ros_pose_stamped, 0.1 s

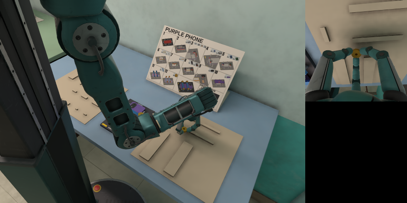R 355 199 37, 1 1 -100, 42 -91 0, 21, tips 0 -19 152, 17 10 152, -15 9 152. Base. Camera 212 -382 719, 0 73 -68, 100 5 6
pose: {position: {x: 0.3545, y: 0.1989, z: 0.0373}, orientation: {x: -0.977, y: -0.214, z: -0.007, w: 0.002}}
gripper: {position: 0.0205}
thumb: {thumb_x: 0.0000, thumb_y: -0.0190, thumb_z: 0.1519}
index: {index_x: 0.0167, index_y: 0.0097, index_z: 0.1518}
middle: {middle_x: -0.0151, middle_y: 0.0087, middle_z: 0.1516}
base: {forward: 0.0000, left: 0.0000, turn_left: 0.000}

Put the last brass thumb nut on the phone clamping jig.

pose: {position: {x: 0.3375, y: 0.2087, z: 0.0764}, orientation: {x: -0.971, y: -0.234, z: -0.054, w: 0.012}}
gripper: {position: 0.0056}
thumb: {thumb_x: 0.0000, thumb_y: -0.0130, thumb_z: 0.1489}
index: {index_x: 0.0087, index_y: 0.0047, index_z: 0.1478}
middle: {middle_x: -0.0077, middle_y: 0.0048, middle_z: 0.1481}
base: {forward: -0.0001, left: 0.0000, turn_left: 0.000}
